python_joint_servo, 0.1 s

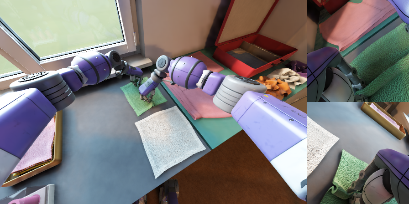R joints 98 13 -80 58 105 -71 -81, 527 31 18, 0 1 -100, -44 90 1, 0, tips 14 35 125, 25 46 124, 6 50 126, -10 43 55. L joints 101 22 -82 45 107 -50 -55, 661 96 16, 1 -1 -100, -44 90 -1, 0, tips 16 -29 123, 24 -44 124, 6 -44 123, -10 -43 56. Torso joints 346. Base. Head 0 55. Camera 180 0 495, 57 0 -82, 0 -100 0
right.servo_j([1.711, 0.234, -1.400, 1.015, 1.840, -1.246, -1.411])
right.gripper.move(0.000)
right.move_thumb(0.014, 0.035, 0.125)
right.move_index(0.025, 0.046, 0.124)
right.move_middle(0.006, 0.050, 0.126)
right.move_ring(-0.010, 0.043, 0.055)
left.servo_j([1.760, 0.386, -1.428, 0.791, 1.868, -0.875, -0.961])
left.gripper.move(0.000)
left.move_thumb(0.016, -0.029, 0.123)
left.move_index(0.024, -0.044, 0.124)
left.move_middle(0.006, -0.044, 0.123)
left.move_ring(-0.010, -0.043, 0.056)
torso.move(0.346)
base.move(0.000, 0.000, 0.000)
head.move(-0.002, 0.961)

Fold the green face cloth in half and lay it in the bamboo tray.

right.servo_j([1.724, 0.234, -1.396, 1.025, 1.840, -1.269, -1.412])
right.move_thumb(0.019, 0.067, 0.110)
right.move_index(0.019, 0.034, 0.119)
right.move_middle(0.005, 0.036, 0.118)
left.servo_j([1.773, 0.410, -1.439, 0.847, 1.845, -0.861, -0.898])
left.move_thumb(0.018, -0.055, 0.115)
left.move_index(0.019, -0.035, 0.119)
left.move_middle(0.004, -0.035, 0.117)
left.move_ring(-0.010, -0.044, 0.056)
head.move(-0.005, 0.960)
